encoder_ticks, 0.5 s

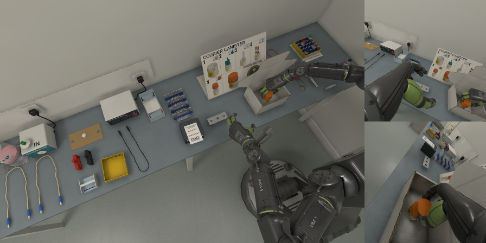R joints 81 17 -97 65 109 -48 -42, 558 8 94, 1 -2 -100, 19 98 -2, 48, tips 15 15 124, 23 76 125, 6 80 125, -10 43 56, -22 42 51. L joints 37 122 -43 138 61 -18 115, 399 332 336, 45 -62 -64, -81 -59 1, 74, tips 15 -2 124, 24 -92 126, 7 -91 126, -10 -40 66, -21 -39 60. Torso joints 452. Base. Camera 174 678 1183, 36 -11 -93, -38 -92 -4
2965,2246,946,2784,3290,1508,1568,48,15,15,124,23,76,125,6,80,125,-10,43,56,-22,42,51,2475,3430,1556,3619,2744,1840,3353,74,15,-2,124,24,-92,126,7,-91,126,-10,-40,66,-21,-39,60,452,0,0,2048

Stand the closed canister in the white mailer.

2959,2244,946,2781,3286,1512,1565,32,19,55,111,21,58,121,6,59,119,-10,42,56,-21,42,51,2474,3430,1556,3619,2744,1840,3353,75,15,-2,124,24,-91,126,7,-92,125,-10,-40,65,-21,-39,60,452,0,0,2048
